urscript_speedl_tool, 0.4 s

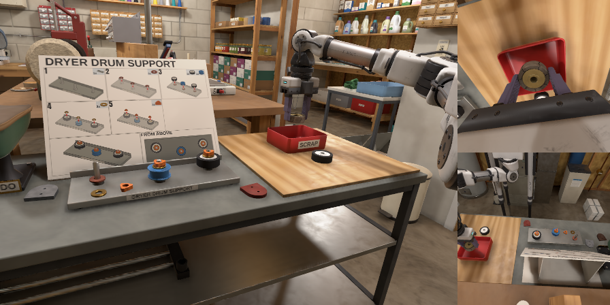R 224 200 904, 0 100 0, 91 0 41, 57. Base. Camera 1105, 2 35 94, 100 -4 0

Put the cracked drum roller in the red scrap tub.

speedl(in_tool([-0.032, 0.006, 0.057, 0.00, 0.00, 0.00]), a=5)
rq_move(146)
set_base([0.000, 0.000, 0.000])
